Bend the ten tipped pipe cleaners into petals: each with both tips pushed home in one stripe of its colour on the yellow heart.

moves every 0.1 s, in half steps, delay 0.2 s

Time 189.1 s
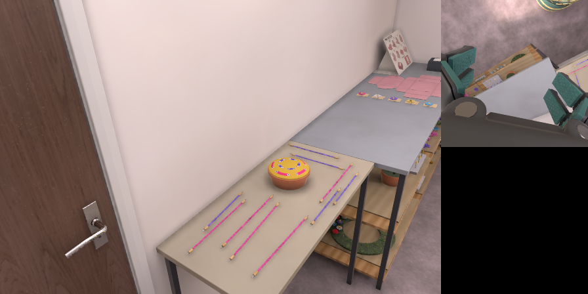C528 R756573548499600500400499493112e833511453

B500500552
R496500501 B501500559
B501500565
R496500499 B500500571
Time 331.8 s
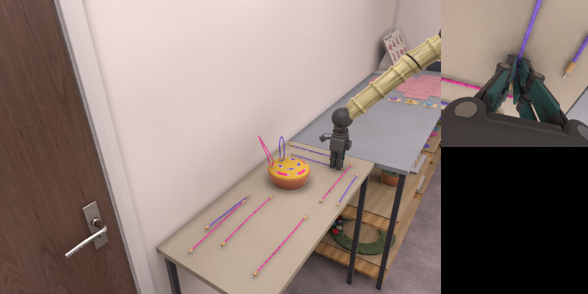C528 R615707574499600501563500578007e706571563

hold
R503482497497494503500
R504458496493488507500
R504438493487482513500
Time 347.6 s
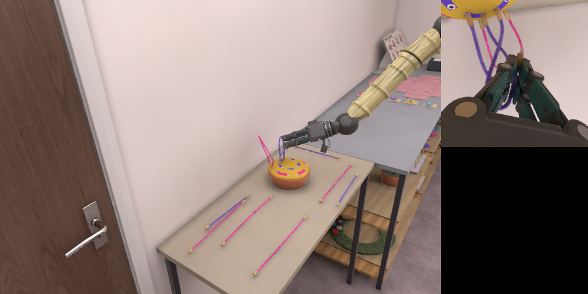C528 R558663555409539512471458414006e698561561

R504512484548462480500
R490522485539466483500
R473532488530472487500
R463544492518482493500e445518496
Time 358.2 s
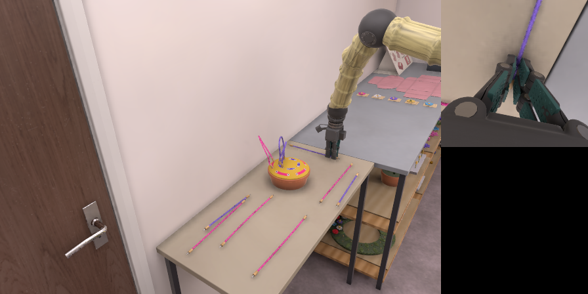C528 R616706598498600502563500578008e618553524

hold
hold
R503484497497494503500
R504460496492488506500
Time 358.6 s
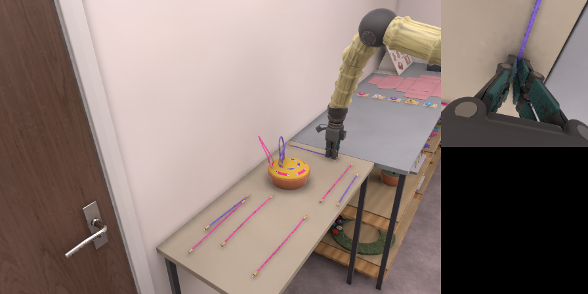C528 R616706598498600502563500578007e618552524

R506434494486480511500
R506422489479470519500
R506418489473464530500
R507418490471462539500
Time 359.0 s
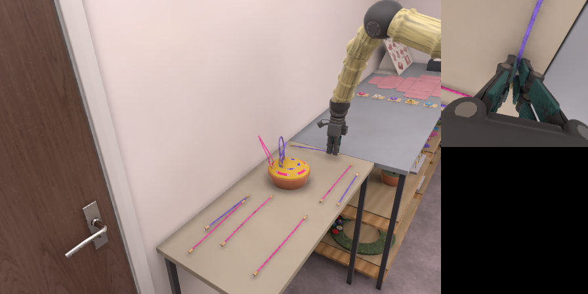C528 R617694596489599492550513586007e629541529

R504422490472464546500
R497430486475466551500
R484444482481470557500
R473458479487474562500
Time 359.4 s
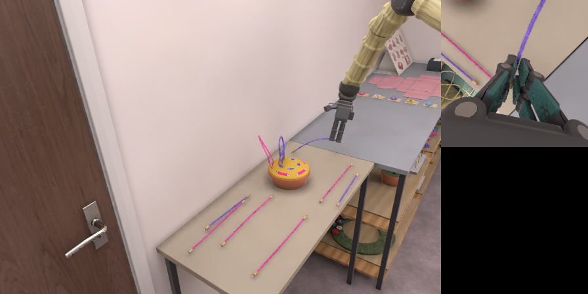C528 R618680594467590470521537590007e658531542

R467472479492478562500
R464482479498484562500e612556548
R463486475502488564500
R463486475506492565500
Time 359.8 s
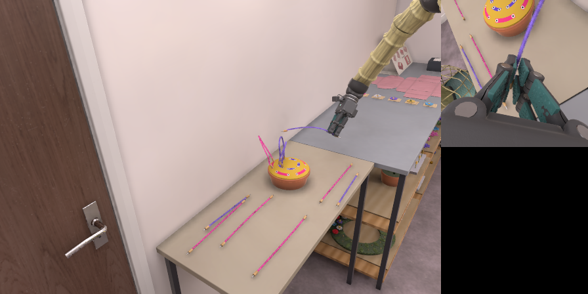C528 R612672590439566456484545588007e685539554

R462488474511496564500
R459490474513500563500
R452492469515504562500
R444496465513510558500
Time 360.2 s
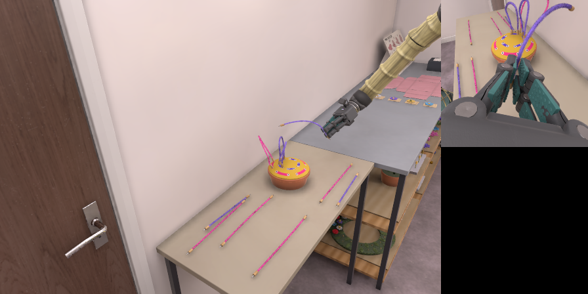C528 R603669585418535455462525589007e705556560

R435504464508512547500
R426514464503512534500
R425524465502510521500
R432528470499506510500e446540501
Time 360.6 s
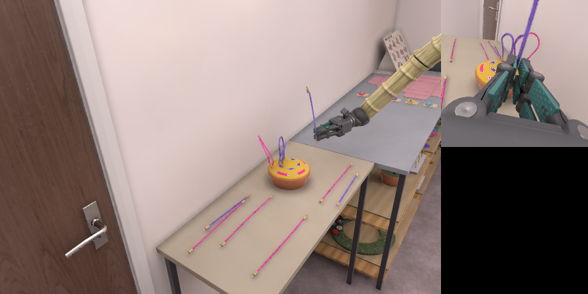C528 R590670578407505462462502593007e707575563

R450522477e450522499
R467516485
R483508492
hold
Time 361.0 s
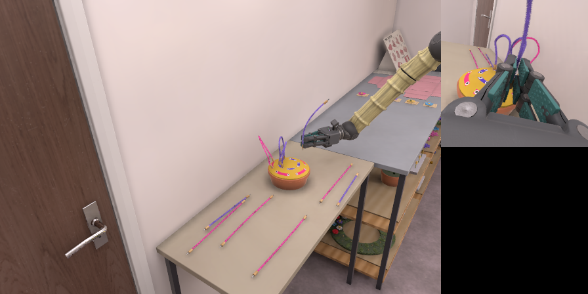C528 R577675573406498466466500594007e698581563

hold
hold
R477502489
R457508481
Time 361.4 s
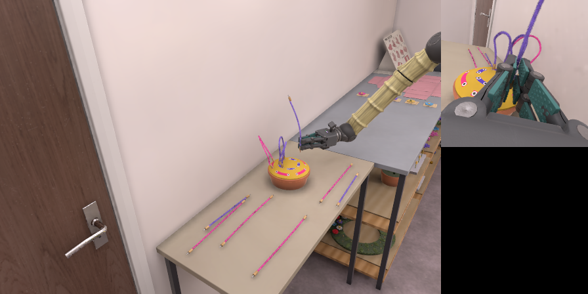C528 R576676572406498466466500594007e697581563

R449512478
R455514481499502501500
R470512488
R487512493
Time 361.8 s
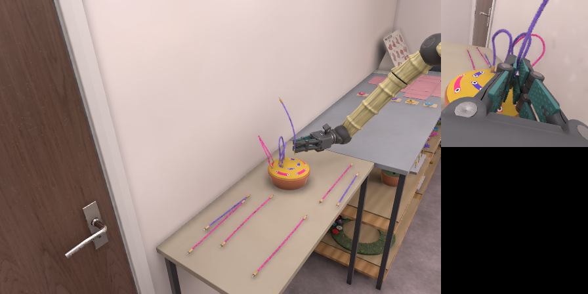C528 R567678569406498465465500594007e689585562

R494508494
R497504497
R499506499
R500510500
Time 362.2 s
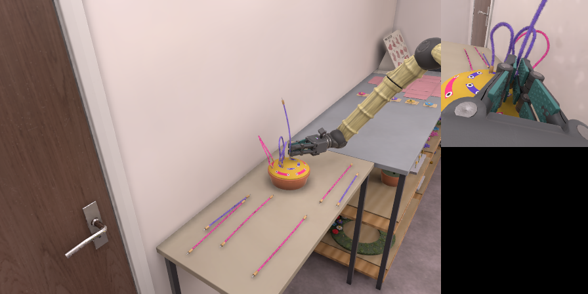C528 R564680568406497466466500594007e687587562

R500512500501500499500
R499516499
hold
hold
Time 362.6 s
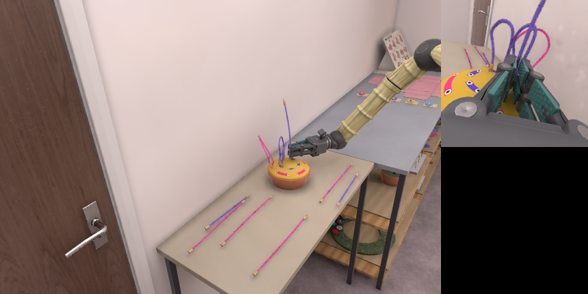C528 R564681568406497466466500594007e687588562

R499512499501500496500
R499520499
R500528497503500494500
R499532499501500493500
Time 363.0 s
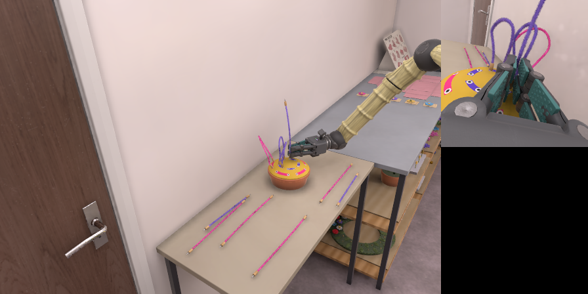C528 R564682568406498466466500594007e686588562

R500536500
R501536499501500493500
hold
hold
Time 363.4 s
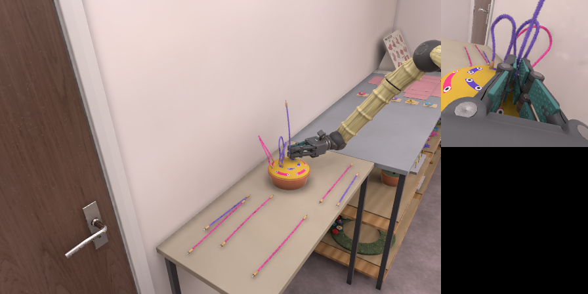C528 R563683568406497466466499594007e685589561

hold
R503514500500500494500
R504502501499500499510
R504498501497500500503
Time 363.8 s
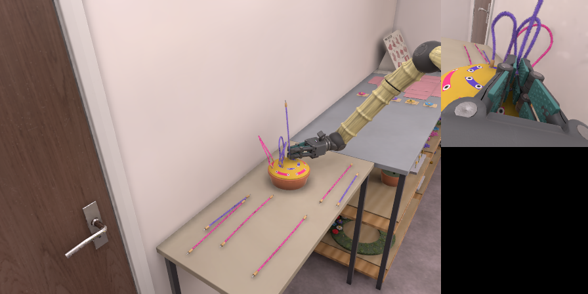C528 R563683568406498466466499594007e685589561

R503496500
R499476496501500499500
R494462494
R494474497
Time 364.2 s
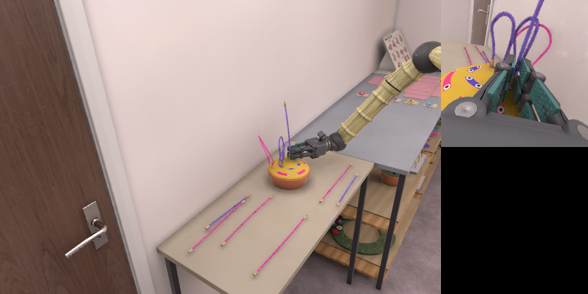C528 R564683568406497466466500594010e687588562

R497492497
hold
hold
R500500497500500500490
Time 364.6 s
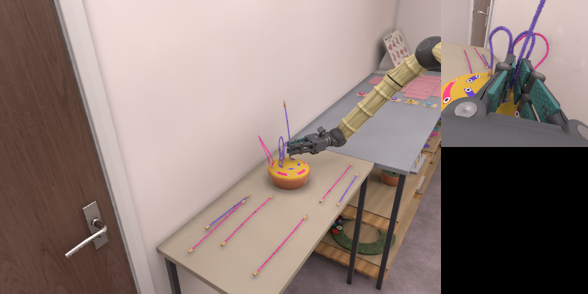C528 R563678567406498466466500594010e688585562

hold
hold
R500500500
hold
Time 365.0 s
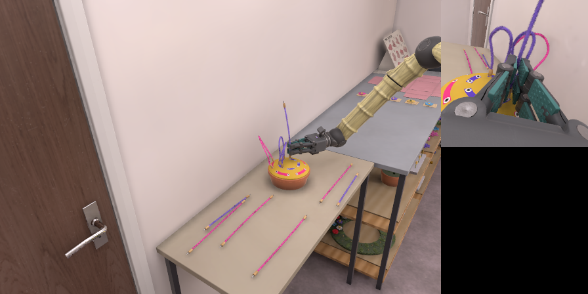C528 R563678567406497466466500594006e688585562

hold
hold
R499512499501500499500
R499524499503500494500
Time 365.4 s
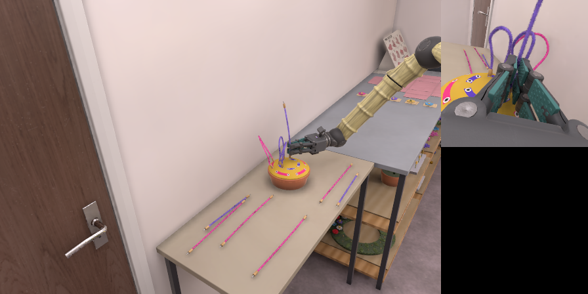C528 R563678567406497466466500594006e688585562

R501532499
R503540500501500493500
R504540501
R504540501
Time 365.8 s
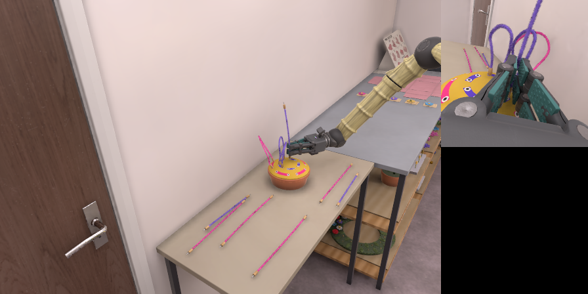C528 R562679567406498466466499594006e686587562

hold
hold
R501516499
R501502499501500493520
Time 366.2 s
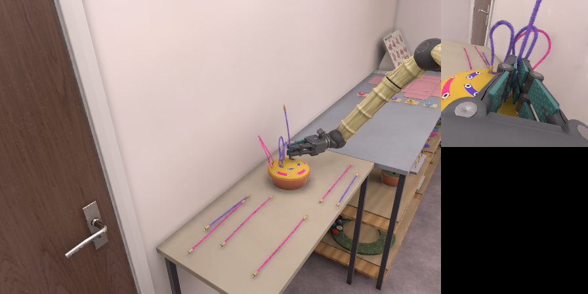C528 R563680567406498466466499594006e686587562

R503500500
R501500499
hold
R503496500
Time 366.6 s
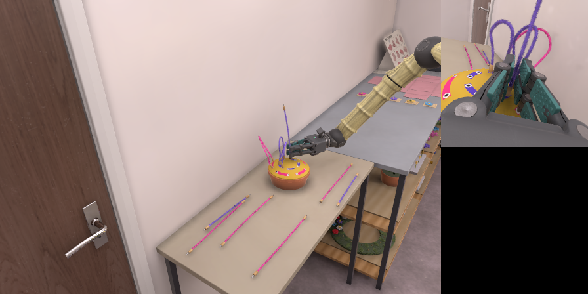C528 R563680567406501466466500594027e687585562

R518498507
R537496514497498503514
R550486521494496506500e524492504
R553474523492494509534e530490504
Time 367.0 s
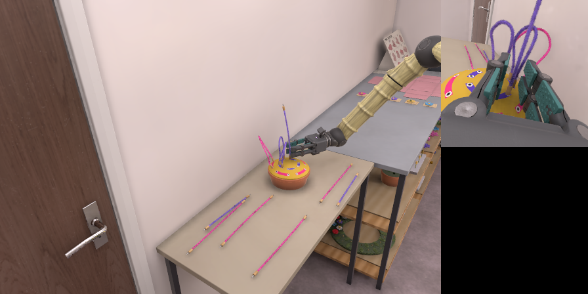C528 R566680568406501466466500594026e690585562

R543452522487488513500
R533434521482484516500
R516422518479482519500
R496416513478480523500
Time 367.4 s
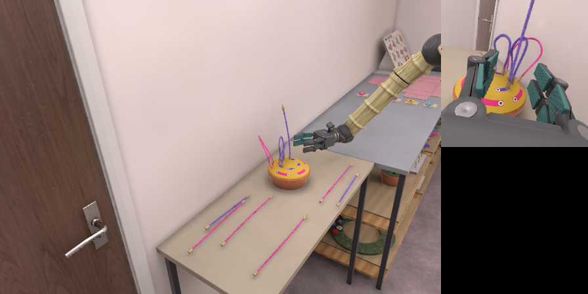C528 R577670574410488459458506591060e696582563

R477418503476478524500
R465426496476476524500
R459442493479478521500
R460456492483482517500
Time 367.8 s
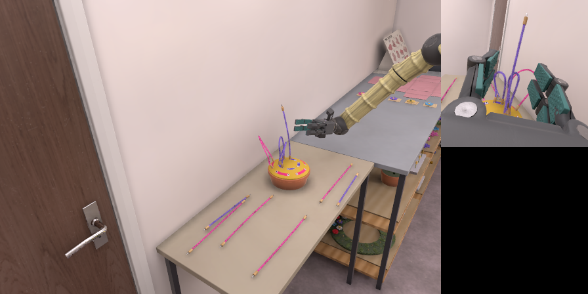C528 R575654576419469450445512582060e690585562

R469470492489488511500
R479480493493494507500
R489492494
hold
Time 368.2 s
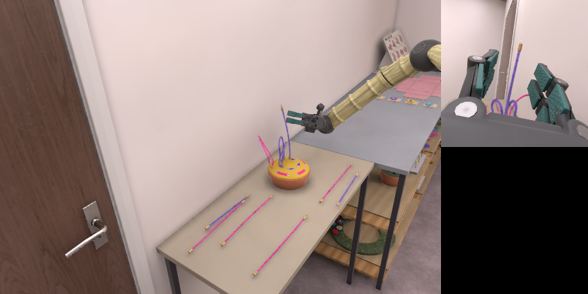C528 R568645575430455445434513574060e682588561

hold
hold
hold
hold
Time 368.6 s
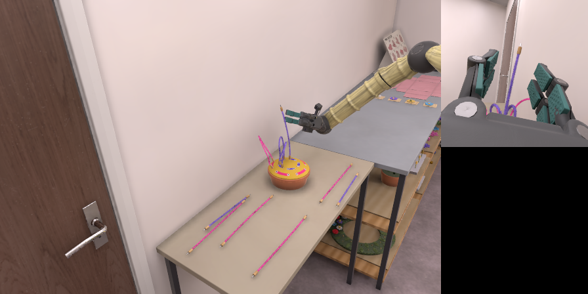C528 R567645574430454445433513573060e681589561

hold
hold
hold
hold
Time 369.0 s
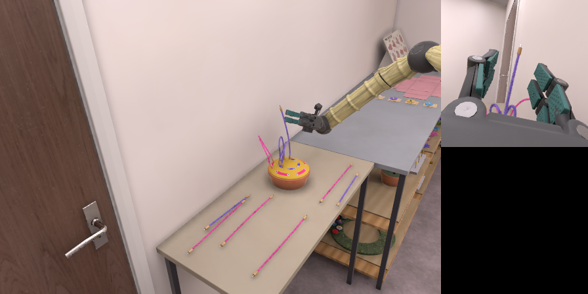C528 R567645574430454445433513573060e681589561

hold
hold
hold
hold
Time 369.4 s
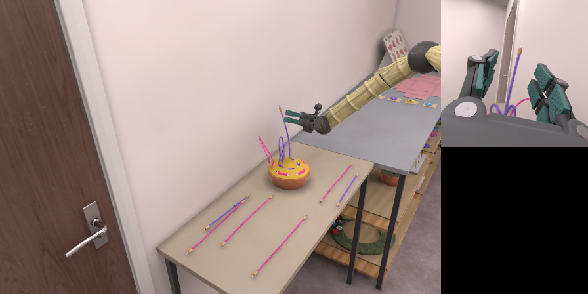C528 R567645574430454445433513573060e681589561

hold
hold
hold
hold
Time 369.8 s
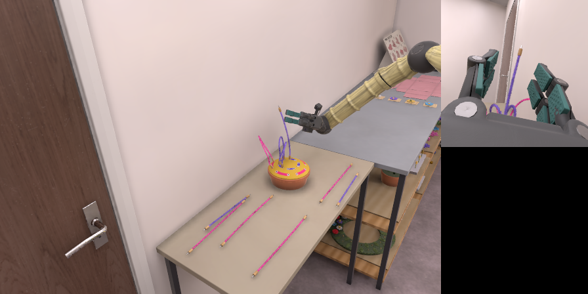C528 R567645574430454445433513573060e681589561

hold
hold
hold
hold
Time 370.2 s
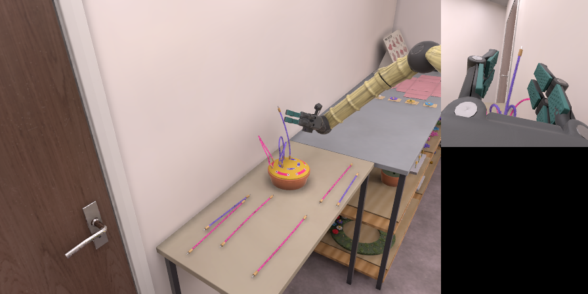C528 R567645574430454445433513573060e681589561

hold
hold
hold
hold
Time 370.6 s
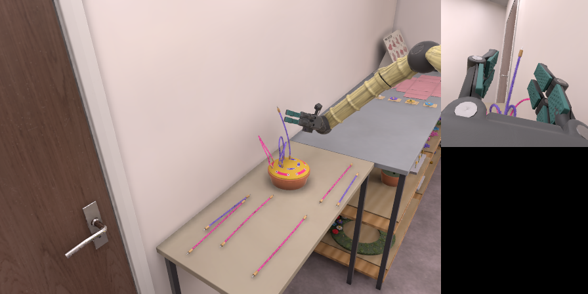C528 R567645574430454445433513573060e681589561

hold
hold
hold
hold
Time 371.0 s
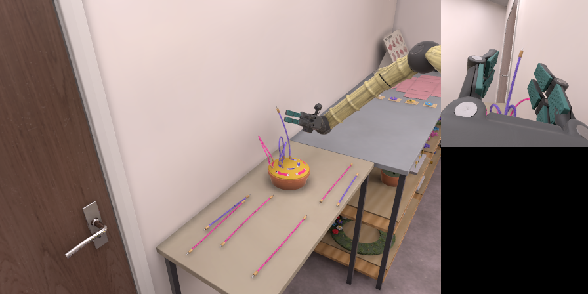C528 R567645574430454445433513573060e681589561

hold
hold
hold
hold
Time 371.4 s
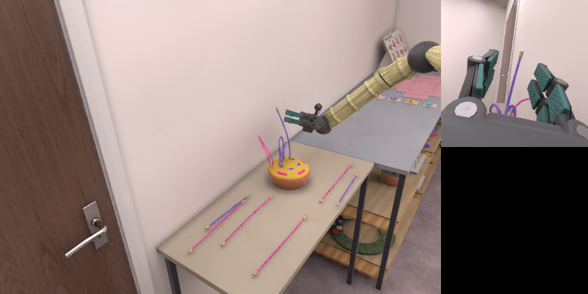C528 R567645574430454445433513573060e681589561

hold
hold
hold
hold
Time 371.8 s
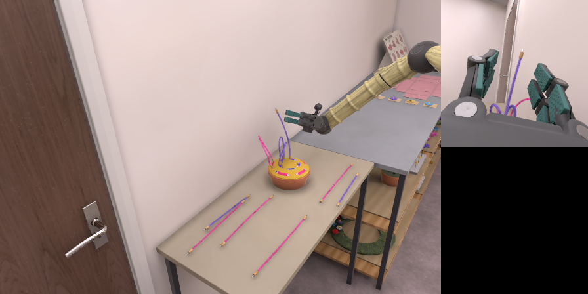C528 R567645574430454445433513573060e681589561

hold
hold
hold
hold
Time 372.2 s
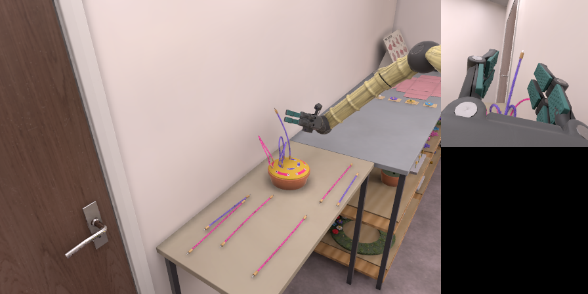C528 R567645574430454445433513573060e681589561

hold
hold
hold
hold
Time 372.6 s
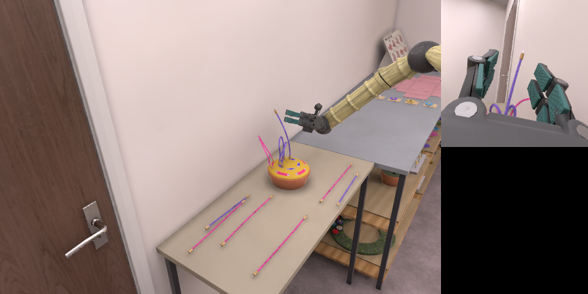C528 R567645574430454445433513573060e681589561

hold
hold
hold
hold
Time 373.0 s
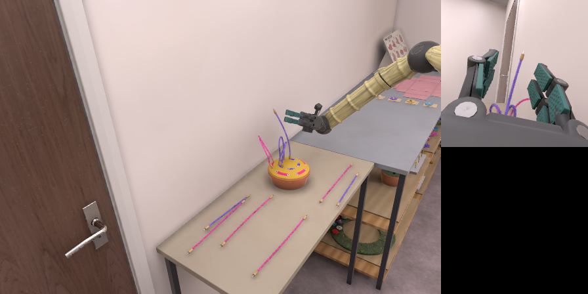C528 R567645574430454445433513573060e681589561

hold
hold
hold
hold
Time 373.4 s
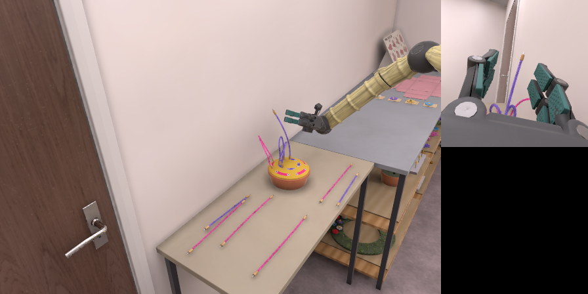C528 R567645574430454445433513573060e681589561

hold
hold
hold
hold
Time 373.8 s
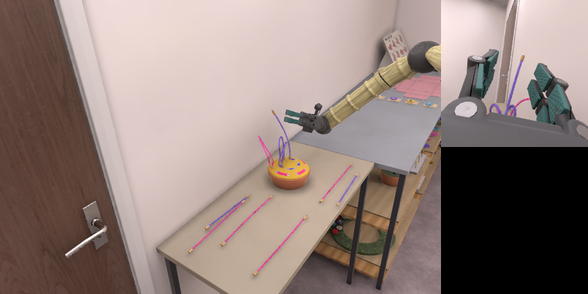C528 R567645574430454445433513573060e681589561

hold
hold
hold
hold
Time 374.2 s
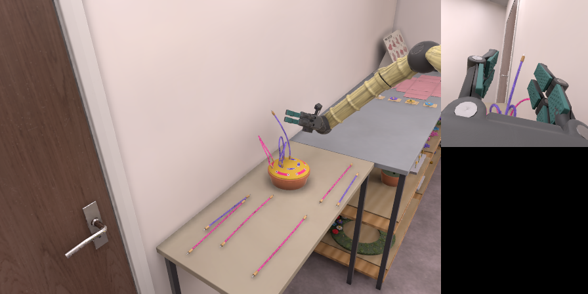C528 R567645574430454445433513573060e681589561

hold
hold
hold
hold
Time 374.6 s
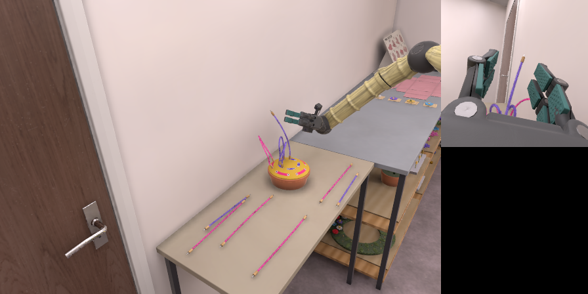C528 R567645574430454445433513573060e681589561

hold
hold
hold
hold
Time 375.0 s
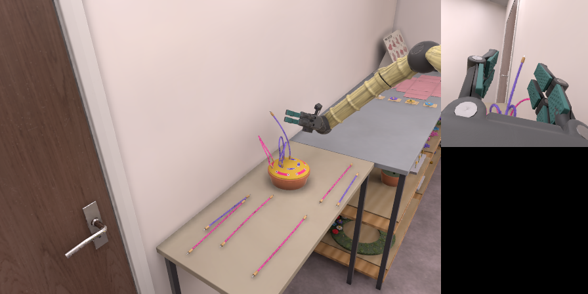C528 R567645574430454445433513573060e681589561

hold
hold
hold
hold
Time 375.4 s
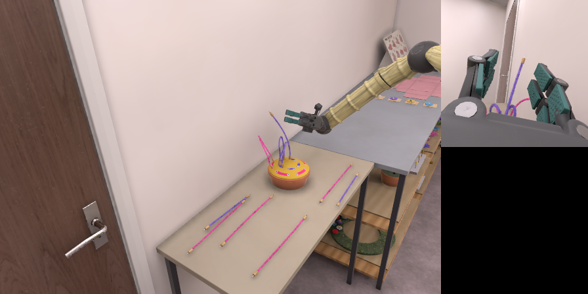C528 R567645574430454445433513573060e681589561

hold
hold
hold
hold
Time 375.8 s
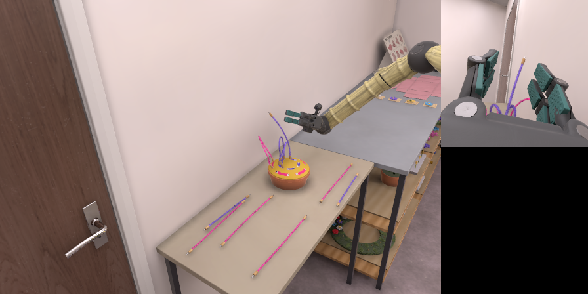C528 R567645574430454445433513573060e681589561

hold
hold
hold
hold
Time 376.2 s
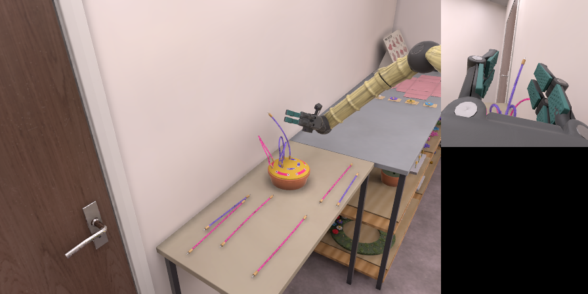C528 R567645574430454445433513573060e681589561

hold
hold
hold
hold
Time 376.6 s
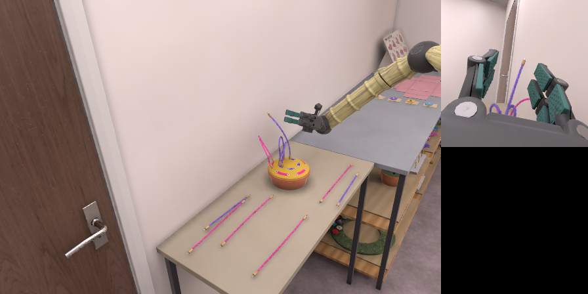C528 R567645574430454445433513573060e681589561

hold
hold
hold
hold
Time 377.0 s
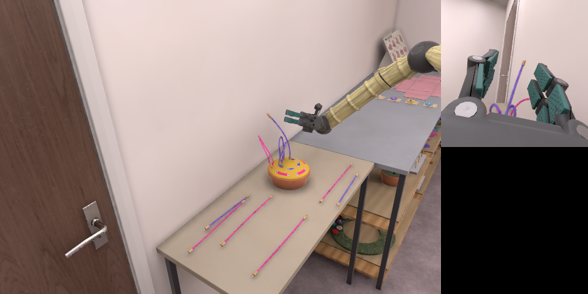C528 R567645574430454445433513573060e681589561

hold
hold
hold
hold
